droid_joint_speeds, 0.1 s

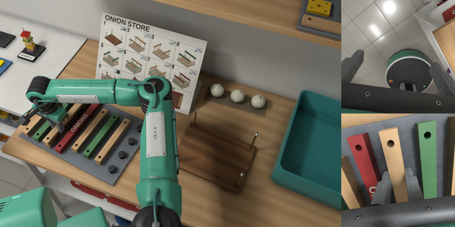R joints 89 25 -96 86 -90 83 -68, 641 -88 51, -1 0 -100, 78 62 0, 23. L joints 101 42 -90 88 98 -97 47, 646 252 211, 0 0 -100, 0 -100 0, 110. Torso joints 614. Base. Camera -114 -180 1060, 52 -25 -81, -40 -91 2

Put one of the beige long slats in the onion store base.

[0.19, 0.32, 0.07, 0.43, 0.07, 0.17, 0.49, 1.00, 0.00, 0.00, 0.00, 0.00, 0.00, 0.00, 0.00, 0.00, 0.003, 0.000, 0.000, 0.00]
